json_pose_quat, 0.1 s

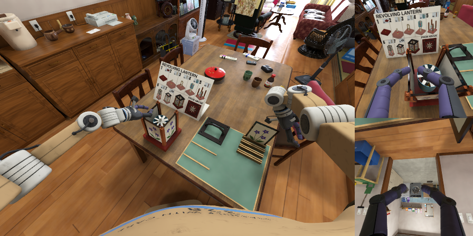R 306 -593 968, -60 -47 -65, 62 -79 0, 32, tips 0 -25 146, 0 24 146. L 597 61 970, 61 -57 -55, -70 -71 -5, 14, tips 0 16 146, 0 -15 146. Base. Head -9 51. Camera 92 -14 1506, 62 -10 -78, -16 -99 0
{"right": {"position": [0.306, -0.593, 0.968], "rotation": [0.137, 0.858, 0.296, -0.398], "gripper": 0.032, "thumb": [0.000, -0.025, 0.146], "index": [0.000, 0.024, 0.146]}, "left": {"position": [0.597, 0.061, 0.970], "rotation": [0.159, 0.810, -0.348, 0.445], "gripper": 0.014, "thumb": [0.000, 0.016, 0.146], "index": [0.000, -0.015, 0.146]}, "base": [0.000, 0.000, 0.000], "head": [-0.158, 0.891]}

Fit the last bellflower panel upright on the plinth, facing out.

{"left": {"position": [0.572, 0.041, 1.000], "rotation": [0.218, 0.772, -0.424, 0.421], "gripper": 0.016, "thumb": [0.000, 0.017, 0.145], "index": [0.000, -0.016, 0.147]}, "head": [-0.159, 0.892]}
